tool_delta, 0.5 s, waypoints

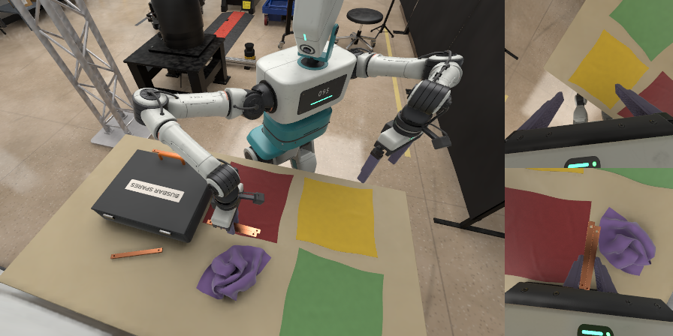R -78 692 297, -1 100 0, -28 0 -96, 27. L 379 564 425, 0 100 0, -86 0 -51, 128. Base. Camera 780, -2 79 61, 100 2 0

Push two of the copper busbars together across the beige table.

R506411538501501505489 L500500500500501500500 B500500500
